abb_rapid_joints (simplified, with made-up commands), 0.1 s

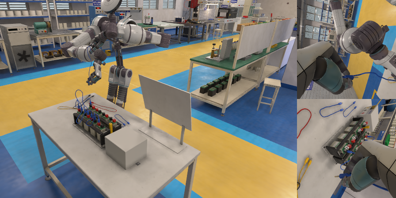R joints 76 0 -88 98 28 -86 0, 576 279 273, 62 -42 -67, 25 91 -34, 0, tips 20 46 153, 24 73 155, 9 55 79. L joints 86 82 -68 112 139 -63 -108, 553 315 539, 56 -39 -73, 46 88 -11, 0, tips 23 -44 153, 25 -71 155, 9 -56 78. Torso joints 569. Base. Camera 1546 1646 920, -72 -54 -44, -62 79 3
T_ROB_R: MoveAbsJ [75.6,-0.4,-88.3,98.2,27.6,-86.1,-0.1], v10, fine, tool0;
T_ROB_R: g_MoveTo 0.0;
T_ROB_R: Set_thumb [20.1,45.9,153.3];
T_ROB_R: Set_index [24.0,72.7,155.1];
T_ROB_R: Set_middle [8.8,55.3,79.0];
T_ROB_L: MoveAbsJ [85.9,82.0,-68.0,111.6,139.2,-63.4,-107.8], v10, fine, tool0;
T_ROB_L: g_MoveTo 0.0;
T_ROB_L: Set_thumb [22.8,-43.9,152.8];
T_ROB_L: Set_index [24.5,-71.2,154.6];
T_ROB_L: Set_middle [8.9,-55.9,78.4];
Set_torso [569.4];
Set_base [0.0,0.0,0.0];

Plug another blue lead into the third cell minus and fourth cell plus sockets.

T_ROB_R: MoveAbsJ [75.6,-0.8,-88.4,98.1,27.5,-86.4,0.0], v100, fine, tool0;
T_ROB_R: Set_thumb [22.8,60.4,148.6];
T_ROB_R: Set_index [26.8,59.0,150.3];
T_ROB_R: Set_middle [8.8,55.3,78.8];
T_ROB_L: MoveAbsJ [85.7,82.5,-67.9,111.7,139.7,-63.4,-108.4], v80, fine, tool0;
T_ROB_L: Set_thumb [25.2,-55.2,149.6];
T_ROB_L: Set_index [26.1,-60.2,150.9];
T_ROB_L: Set_middle [8.9,-56.0,78.3];
Set_base [-6.4,11.1,1.1];
